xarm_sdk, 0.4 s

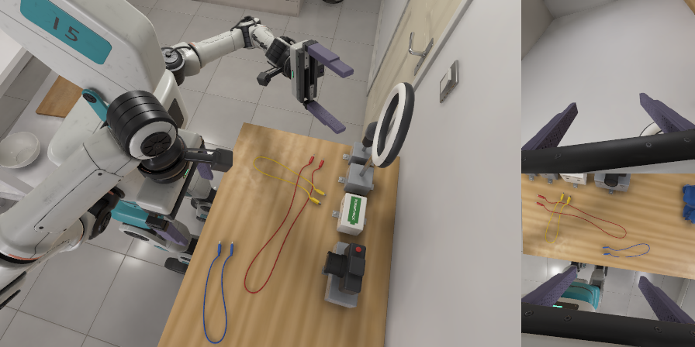R 324 -184 1297, 0 0 -100, 0 -100 0, 128. L 553 92 1353, 67 -70 25, 15 -20 -97, 128. Base. Camera 514 -341 1827, -14 43 -89, 96 27 -2
right.set_servo_cartesian([323.7, -183.5, 1297.4, -179.9, 0.0, 0.0])
right.set_gripper_position(850)
left.set_servo_cartesian([553.4, 91.8, 1352.9, -75.6, -1.6, -136.8])
left.set_gripper_position(850)
base.move(0.0, 0.0, 0.0)

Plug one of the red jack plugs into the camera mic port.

right.set_servo_cartesian([323.6, -183.7, 1297.2, -179.9, 0.0, 0.0])
left.set_servo_cartesian([569.5, 155.0, 1253.9, -99.2, -38.9, -116.9])
base.move(-0.2, 0.0, 0.0)
